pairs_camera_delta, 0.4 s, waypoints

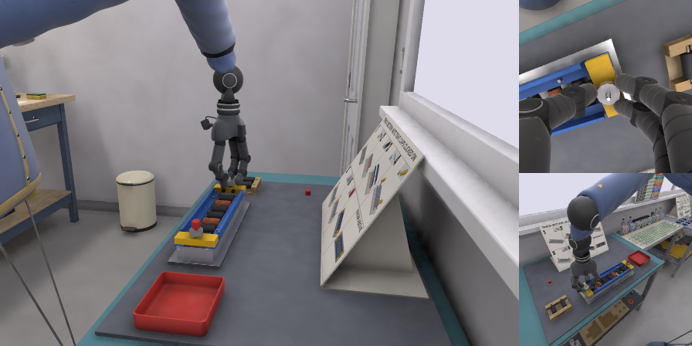R -83 15 1115, -1 95 30, 54 -24 80, 19, tips 0 -21 177, 15 20 179, -15 21 178. Base. Camera 442, 1 -95 -30

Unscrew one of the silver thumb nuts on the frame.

position x=+2 y=+0 z=-1 rotation rx=+0.7 ry=-43.7 rz=-13.7 grip=-17 thumb thumb_x=+0 thumb_y=+10 thumb_z=-4 index index_x=+0 index_y=-9 index_z=-3 middle middle_x=+0 middle_y=-7 middle_z=-3 | base forward=+0 left=+0 turn_left=+0.0
